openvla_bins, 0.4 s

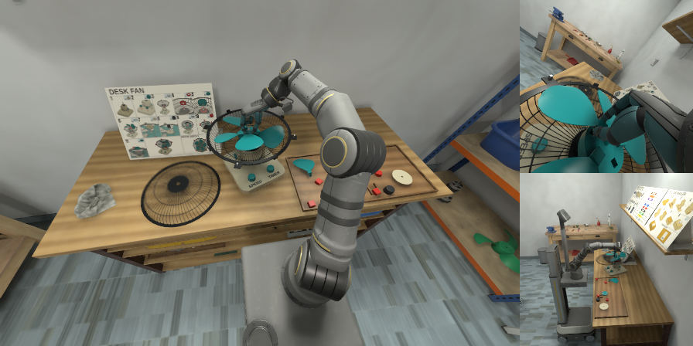R -38 -145 604, -15 74 66, -99 -9 -13, 4, tips 14 28 104, 14 51 105, 6 38 53. Base. Head -9 53. Camera 607, 0 -61 -79

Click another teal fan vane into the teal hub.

129 129 131 128 128 128 0 128 128 128 128 128 128 128 128 128 128 128 128 128 128
